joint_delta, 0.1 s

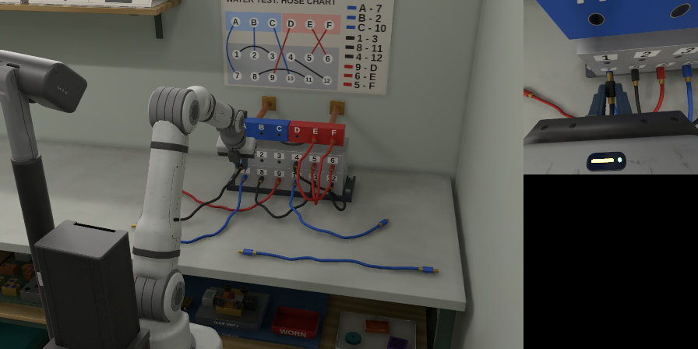R joints -3 20 99 4 30 -7, 692 36 972, 52 6 -85, 11 -99 0, 14. Torso joints 377. Base. Camera -847 -581 1739, 85 30 -44, 33 -94 -1

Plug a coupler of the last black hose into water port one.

R500501498499500500486
